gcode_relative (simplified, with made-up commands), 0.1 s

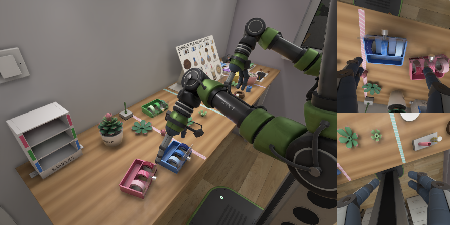R 256 -143 985, -11 -1 -99, -22 -97 4, 62, tips 0 -40 145, 12 39 147, -12 39 147. L 314 227 889, 18 1 -98, -12 99 -1, 126, tips 0 75 145, 12 -74 147, -12 -74 146. Base. Camera 44 599 1354, 49 -65 -58, -78 -63 4

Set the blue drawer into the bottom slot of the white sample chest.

T1 G91 G1 X-1.6 Y-1.7 Z0.1 A0.2 B-0.2 C0.0 S62.2
T2 G91 G1 X-1.4 Y-1.6 Z0.9 A0.2 B-0.2 C0.0 S126.1
M100 (base) -13.4 -11.6 0.0
